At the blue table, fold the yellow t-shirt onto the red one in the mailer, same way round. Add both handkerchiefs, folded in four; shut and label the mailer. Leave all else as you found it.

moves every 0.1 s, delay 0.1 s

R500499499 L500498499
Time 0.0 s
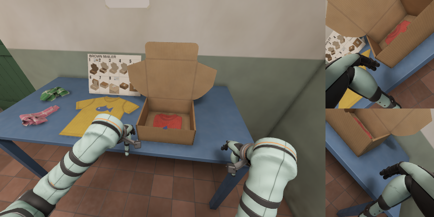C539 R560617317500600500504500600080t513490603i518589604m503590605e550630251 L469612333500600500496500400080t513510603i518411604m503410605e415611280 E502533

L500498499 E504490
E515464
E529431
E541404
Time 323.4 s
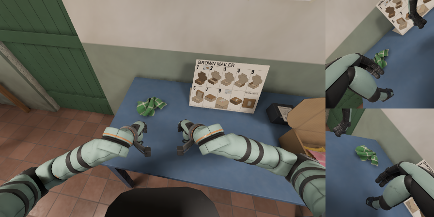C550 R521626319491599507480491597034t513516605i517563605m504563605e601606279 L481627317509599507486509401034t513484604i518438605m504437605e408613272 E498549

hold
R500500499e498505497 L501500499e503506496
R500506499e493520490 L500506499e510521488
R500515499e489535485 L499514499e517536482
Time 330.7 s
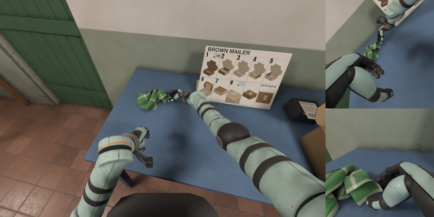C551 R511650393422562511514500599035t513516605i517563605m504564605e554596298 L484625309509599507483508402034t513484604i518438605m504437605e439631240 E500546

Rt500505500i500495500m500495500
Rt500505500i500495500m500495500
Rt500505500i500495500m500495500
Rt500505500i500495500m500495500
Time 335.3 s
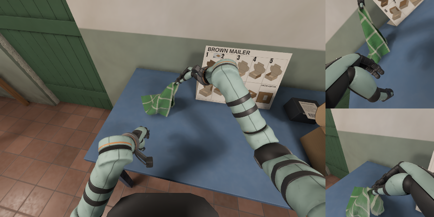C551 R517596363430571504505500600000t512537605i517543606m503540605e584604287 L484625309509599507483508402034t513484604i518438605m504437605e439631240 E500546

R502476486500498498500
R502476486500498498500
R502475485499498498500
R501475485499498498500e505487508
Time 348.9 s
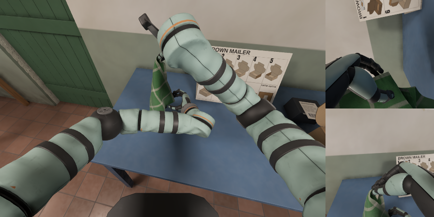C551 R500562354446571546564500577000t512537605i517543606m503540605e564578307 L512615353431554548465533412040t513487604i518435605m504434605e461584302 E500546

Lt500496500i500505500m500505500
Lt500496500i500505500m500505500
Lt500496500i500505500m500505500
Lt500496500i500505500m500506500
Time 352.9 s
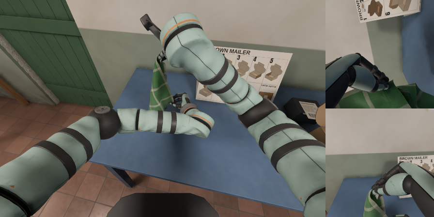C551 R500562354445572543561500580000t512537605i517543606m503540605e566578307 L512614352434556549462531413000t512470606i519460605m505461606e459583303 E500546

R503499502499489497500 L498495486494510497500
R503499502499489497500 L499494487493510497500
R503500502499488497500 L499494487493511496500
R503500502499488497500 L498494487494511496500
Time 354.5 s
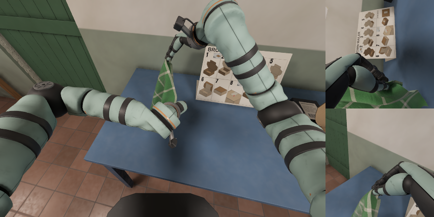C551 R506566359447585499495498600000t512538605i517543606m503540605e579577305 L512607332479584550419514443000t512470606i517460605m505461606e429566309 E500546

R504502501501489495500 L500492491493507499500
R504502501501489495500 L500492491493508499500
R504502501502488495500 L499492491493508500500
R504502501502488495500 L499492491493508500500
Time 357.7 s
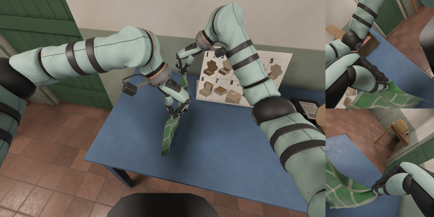C551 R521583362501600500402501520000t511539605i517543606m503540605e575576306 L510583310498600492402500521000t511470606i517460605m505460607e418550308 E500546

hold
hold
hold
hold
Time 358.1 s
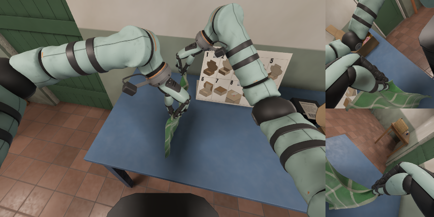C551 R521583362501600500402501520000t511539605i517543606m503540605e575576306 L510583310498600492402500521000t511470606i517460605m505460607e418550308 E500546

hold
hold
hold
hold
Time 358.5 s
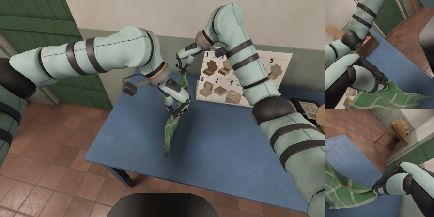C551 R521583362501600500402501520000t511539605i517543606m503540605e575576306 L510583310498600492402500521000t511470606i517460605m505460607e418550308 E500546

hold
hold
hold
R501502500 L500502496503500499500
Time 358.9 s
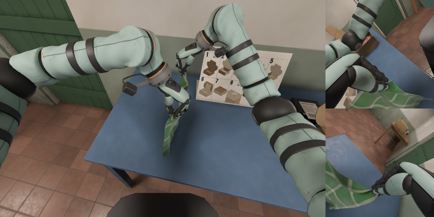C551 R521583362501600500402501520000t511539605i517543606m503540605e575576306 L510583310498600492402500521000t511470606i517460605m505460607e418550308 E500546

R502506501 L500506494505500499500
R500510501 L498510495505500499500
R497512501 L496513496505500499500
R493513501 L493513498
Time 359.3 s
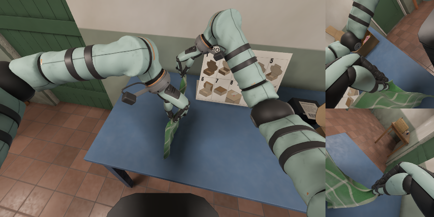C551 R521587363500600500402501520000t511539605i517543606m503540605e575578306 L510587309500600498402500521000t511470606i517460605m505460607e417551307 E500546

R491512501 L491512500
R489510501 L489511501
R488509501 L487510501
R487509502 L486509501501500500500
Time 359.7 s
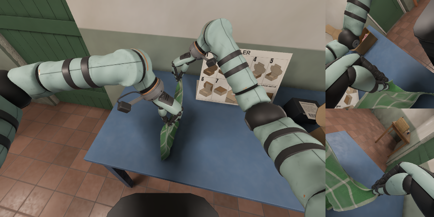C551 R517593364501600500402501520000t511539605i517543606m503540605e572581305 L506593310500600500402500521000t511470606i517460605m505460607e413555306 E500546

R485508502 L485508502
R485507501 L485507502
R485507501 L485508502
R485507502 L485508502
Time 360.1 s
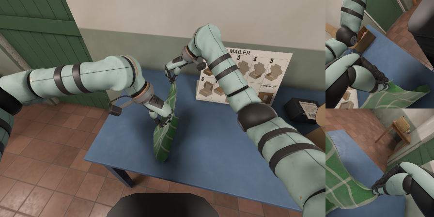C551 R511597365501600500402501520000t511539605i517543606m503540605e567582305 L499597311500600501402500521000t511470606i517460605m505460607e407558303 E500546

R485507502501500501500 L486508502
R486508502 L486508502
R487509501 L486508502
R487509501 L486509502
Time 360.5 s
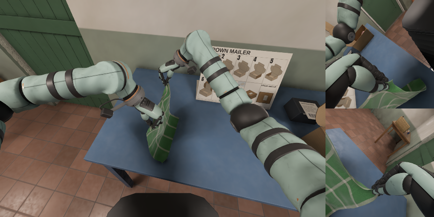C551 R504601367500600500402500520000t511539605i517543606m503540605e562583305 L492601312500600501402500521000t511470606i517460605m505460607e401561299 E500546

R486509501 L487509502
R487508502e490495502 L487509502
R487508502e490494502 L487509502
R487509501e488496501 L487509502
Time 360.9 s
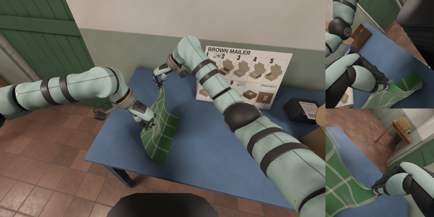C551 R498606368500600500402500520000t511539605i517543606m503540605e557582306 L486606314500600501402500521000t511470606i517460605m505460607e397564296 E500546

R487510501e487497501 L487510501
R488509501 L487510501
R489510501 L488510502
R488511501 L489511502
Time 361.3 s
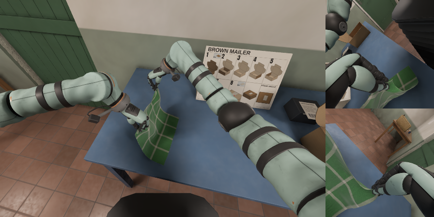C551 R492611369500600500402500520000t511539605i517543606m503540605e553581306 L480611315500600501402500521000t511470606i517460605m505460607e393566292 E500546

R489511501 L489511502
R489510501 L489511501
R490511501 L489511501
R491511500 L490511501
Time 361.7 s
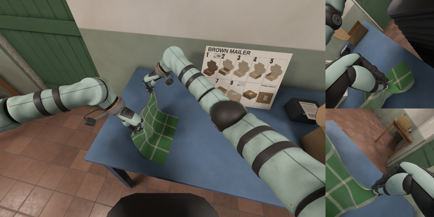C551 R486617370500600500402500520000t511539605i517543606m503540605e547579305 L475617316500600501402500521000t511470606i517460605m505460607e390569288 E500546

R491509500 L492510501
R494506500 L494507501
R497504499 L496504500
R499501499 L498502499
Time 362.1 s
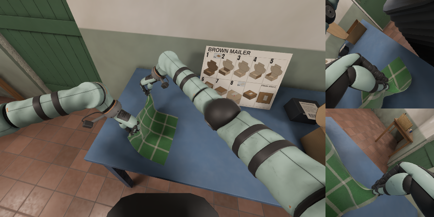C551 R483621371500600500402500520000t511539605i517543606m503540605e541577305 L471621317500600501402500521000t511470606i517460605m505460607e388571286 E500546

hold
hold
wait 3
R502497497 L502498499
R503497496 L503498499
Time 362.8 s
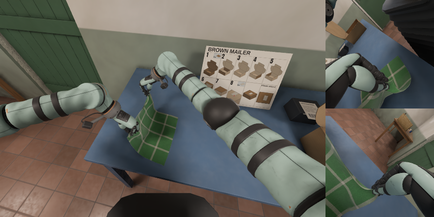C551 R482622371500600500402500520000t511539605i517543606m503540605e540576305 L471622317500600501402500521000t511470606i517460605m505460607e388571285 E500546

hold
R502498498
hold
hold
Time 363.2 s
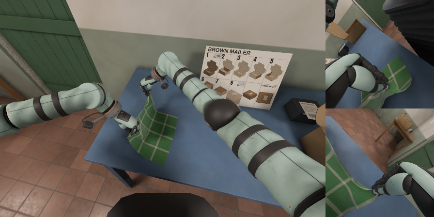C551 R482622371500600500402500520000t511539605i517543606m503540605e541577305 L471622317500600501402500521000t511470606i517460605m505460607e388571285 E500546

hold
hold
R504499496500501500500 L502499497500501500500
R508500494500502500500 L504500495
R511501491500503500500 L506502493500502500500
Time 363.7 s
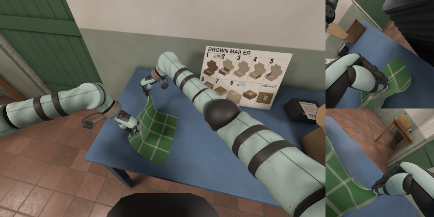C551 R483622371500600500402500521000t511539605i517543606m503540605e542578305 L471622317500600501402500521000t511470606i517460605m505460607e388571285 E500546

R513502490500503500500 L506502492500504500500
R514503489500503500500 L506502492500504500500
R513503489500503500500 L507503492500503500500
R513503490499503500500 L508504492500503500500
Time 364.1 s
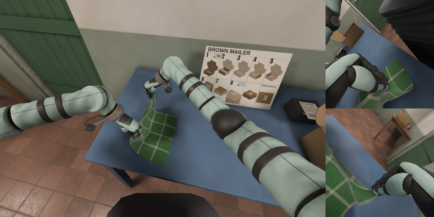C551 R488623367500600501403500526000t511539605i517543606m503540605e550587303 L473623314500600501403500526000t511470606i517460605m505460607e389573286 E500546

R513504492499503500500 L508504492500504500500
R512506492500502500500e515509496 L508505493
R513507493e518505498 L509506494
R512507494 L511508494
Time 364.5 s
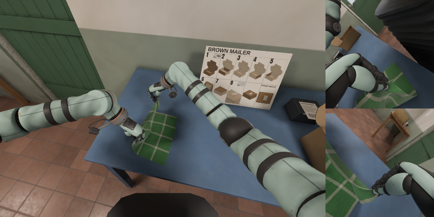C551 R493626364500600500405500530000t511539605i517543606m503540605e557593300 L477626311500600500405500530000t511470606i517460605m505460607e391575287 E500546

R511508494 L511509494
R512509494 L511509494
R511509494 L511509495
R511509494500501500500 L511509495
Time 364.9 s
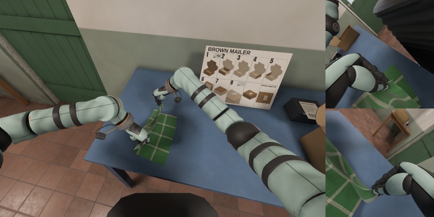C551 R498630361500600500405500530000t511539605i517543606m503540605e563596298 L481630309500600500405500530000t511470606i517460605m505460607e394579288 E500546

R512509495 L511509495
R511509495 L511509494
R511509494 L511509494
R511509495 L511509495
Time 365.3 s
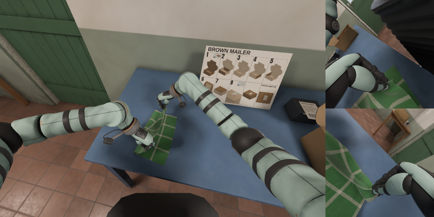C551 R503635360500600500405500531000t511539605i517543606m503540605e566600295 L486635307500600500405500530000t511470606i517460605m505460607e397583289 E500546

R511509495 L511509495
R511509495 L511509495
R511509495 L511509495
R511509496 L510509496
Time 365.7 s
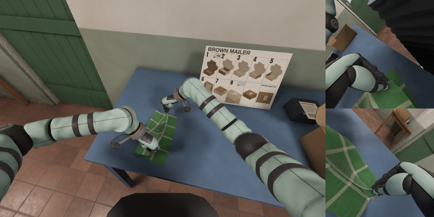C551 R507640358500600500405500531000t511539605i517543606m503540605e570603292 L490640305500600500405500530000t511470606i517460605m505460607e401587290 E500546

R511510496 L511509496
R511509495 L511510496
R510509495 L510510495
R510509496 L510509495
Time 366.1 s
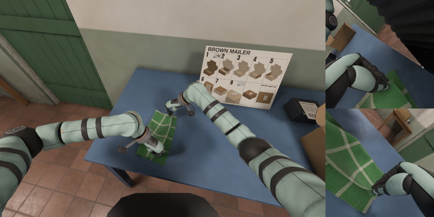C551 R512645356500600500405500531000t511539605i517543606m503540605e573605290 L495645304500600500405500530000t511470606i517460605m505460607e406591291 E500546

R509508496 L509507496
R507506497 L507505497
R505503498 L505504498
hold
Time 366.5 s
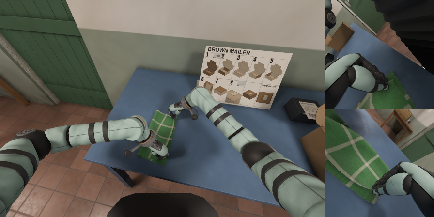C551 R516649355500600500405500531000t511539605i517543606m503540605e575607287 L499649302500600500405500530000t511470606i517460605m505460607e409594291 E500546

hold
hold
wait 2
R499499500 L499499499
hold
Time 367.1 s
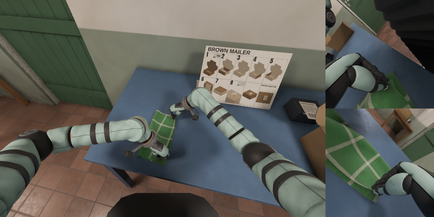C551 R516649355500600500405500531000t511539605i517543606m503540605e575607287 L499649302500600500405500530000t511470606i517460605m505460607e409595291 E500546

hold
hold
R501499498 L501499498
R501500498 L502500497
R502501498 L503501496
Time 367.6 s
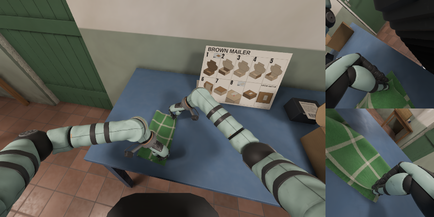C551 R516650355500600500405500531000t511539605i517543606m503540605e575607287 L500650302500600500405500530000t511470606i517460605m505460607e409595290 E500546

R502501498 L502501496
R502501499 L502501496
L502501497
R501499498 L501500498
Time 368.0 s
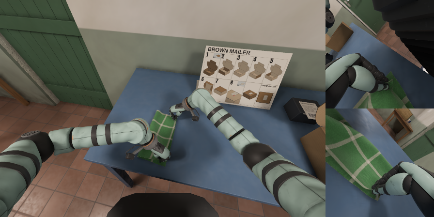C551 R517651355500600500405500531000t511539605i517543606m503540605e575608287 L501651301500600500405500530000t511469606i517460605m505460607e410596290 E500546

hold
R500499499
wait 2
Rt502512496i500489496m500497498 Lt503484495i500507497m499505497
Rt502502498i500498498m500504499 Lt502492497i500499500m499497498
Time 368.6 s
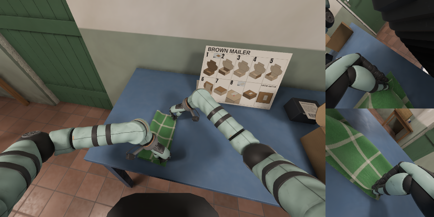C551 R517651355500600500405500531000t511539605i517543606m503540605e575608286 L501651301500600500405500530000t511469606i517460605m505460607e410596290 E500546

Rt501489500i500508500m500513500 Lt502503498i500488501m499487500
Rt502490499i500513501m501513500 Lt502508499i500484501m500488498
Rt501484499i500516500m500512500 Lt502511499i499484500m500487499
Ri500510498m500508500 Lt500507500i500492499m500494499
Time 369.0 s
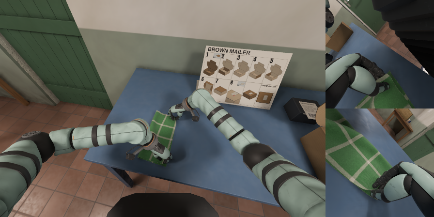C551 R517651355500600500405500531007t513531604i518551606m503551605e575608286 L501651301500600500405500530011t513472604i518449606m504449605e410596290 E500546

Rt500494500i500503499m500504500 Li500498500
Rm500501501
L500499499
Ri500499500m500499500
R502498499 L501499498
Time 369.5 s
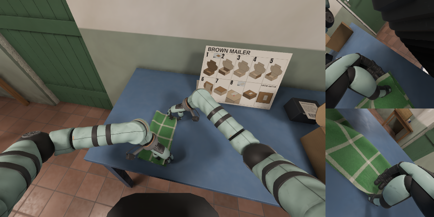C551 R517651355500600500405500531021t513522604i518556605m503556606e575608286 L501651301500600500405500530020t513477604i518444606m504445605e410596290 E500546

R505498498 L504498497
R507498497 L507498496
R509497497 L509497495
R510494497 L509495495
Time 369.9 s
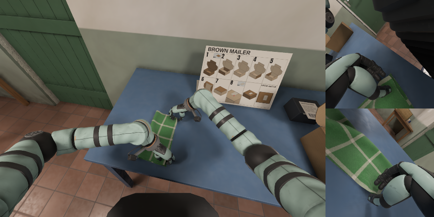C551 R520651354500600500405500531020t513523604i518556605m503555605e577608286 L503651300500600500405500530020t513477604i518444606m504445605e412596290 E500546

R507491498 L506491497
R504488498500501500500 L504488498500499500500
R503487498500502500500 L502487498500498500500
R502486498500503500500 L500487498500497500500
